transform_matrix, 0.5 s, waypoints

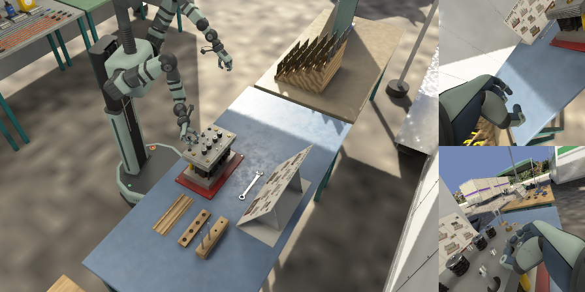R 510 -295 204, 89 -24 -38, -26 -97 0, 6, tips 15 26 91, 15 52 91, 5 37 58, -8 35 52. L 500 205 282, 0 0 -100, -96 29 0, 14, tips 14 -21 90, 14 -59 91, 5 -36 62, -8 -34 56. Base. Camera 983 -1350 1428, -22 64 -74, 95 31 -1
right matrix: 0.369 -0.261 0.892 0.510 -0.104 -0.965 -0.240 -0.295 0.924 -0.005 -0.383 0.204; gripper: 0.006; thumb: 0.015 0.026 0.091; index: 0.015 0.052 0.091; middle: 0.005 0.037 0.058; ring: -0.008 0.035 0.052
left matrix: -0.292 -0.957 0.004 0.500 -0.957 0.292 -0.003 0.205 0.001 -0.005 -1.000 0.282; gripper: 0.014; thumb: 0.014 -0.021 0.090; index: 0.014 -0.059 0.091; middle: 0.005 -0.036 0.062; ring: -0.008 -0.034 0.056
base: 0.000 0.000 0.000

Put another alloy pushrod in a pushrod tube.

right matrix: 0.369 -0.261 0.892 0.511 -0.104 -0.965 -0.240 -0.295 0.924 -0.005 -0.383 0.213; gripper: 0.010; thumb: 0.014 0.024 0.091; index: 0.015 0.056 0.091; middle: 0.005 0.037 0.061; ring: -0.008 0.034 0.054
left matrix: -0.286 -0.958 0.000 0.500 -0.958 0.286 -0.003 0.204 0.003 -0.001 -1.000 0.282; index: 0.014 -0.058 0.092
